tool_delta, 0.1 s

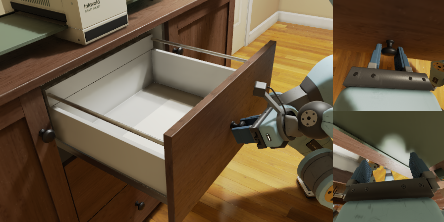R -75 254 1100, 0 100 0, -16 0 99, 94. L 161 489 637, -71 50 51, 58 0 81, 34. Camera 1186, -2 56 83, 100 4 0

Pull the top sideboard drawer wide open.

R501502501500500500500 L501500502500500500466
